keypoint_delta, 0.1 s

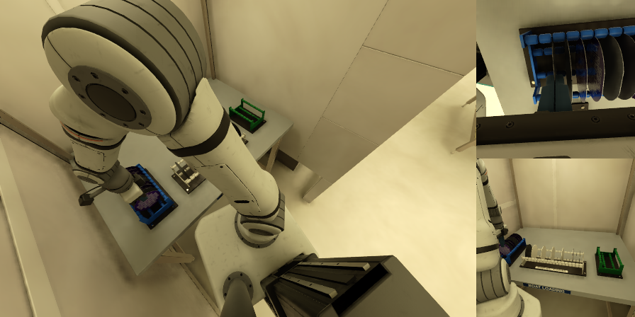R -348 564 198, 0 100 0, -73 0 68, 0. Camera 682, 0 84 55, 100 0 0

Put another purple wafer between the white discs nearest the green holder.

R501482500
